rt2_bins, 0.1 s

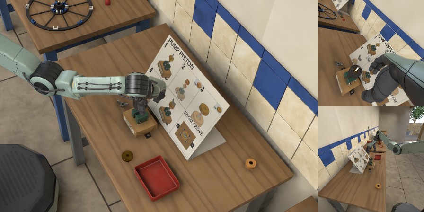R 604 -472 208, 0 -1 -100, 87 49 -1, 69, tips 19 12 149, 31 100 150, 8 100 150, -13 49 79. Base. Camera 34 -1309 1469, 37 50 -78, 84 -54 5

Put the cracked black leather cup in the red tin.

0 129 142 125 128 128 128 102 128 128 128 128 128 128 128 128 128 128 128 128 128 128 128
